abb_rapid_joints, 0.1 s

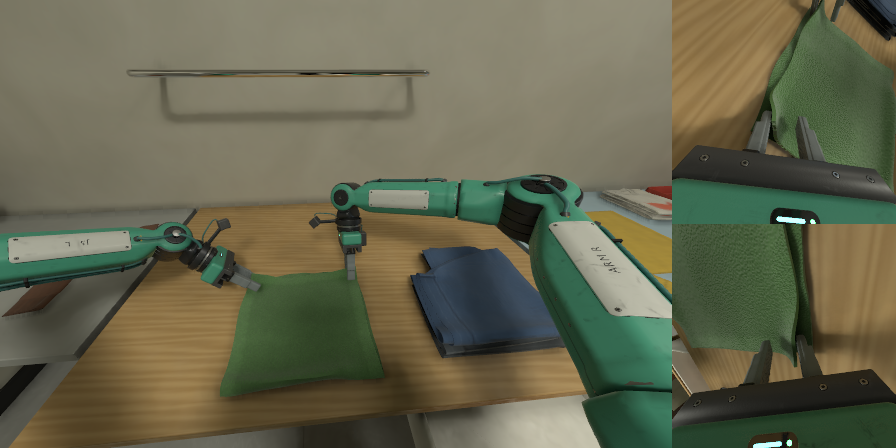R joints 98 23 -105 84 119 -92 -33, 569 -90 809, -41 0 -91, 91 0 -41, 32. L joints 111 52 -127 107 -35 40 130, 557 163 813, -1 -72 -69, -93 -26 28, 32. Torso joints 461. Base. Head -6 34. Camera 143 -8 1270, 82 -8 -57, -10 -99 0
T_ROB_R: MoveAbsJ [98.3,23.4,-105.5,83.7,119.4,-91.6,-33.3], vmax, fine, tool0;
T_ROB_R: g_MoveTo 32.2;
T_ROB_L: MoveAbsJ [111.1,52.3,-127.4,106.8,-35.1,40.0,130.5], vmax, fine, tool0;
T_ROB_L: g_MoveTo 32.2;
Set_torso [461.0];
Set_base [0.0,0.0,0.0];
Set_head [-5.8,34.5];

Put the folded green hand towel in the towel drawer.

T_ROB_R: MoveAbsJ [98.3,23.1,-105.4,83.0,119.4,-91.9,-33.6], vmax, fine, tool0;
T_ROB_L: MoveAbsJ [111.0,52.3,-127.1,106.2,-34.9,40.6,130.2], vmax, fine, tool0;
Set_head [-5.7,34.6];
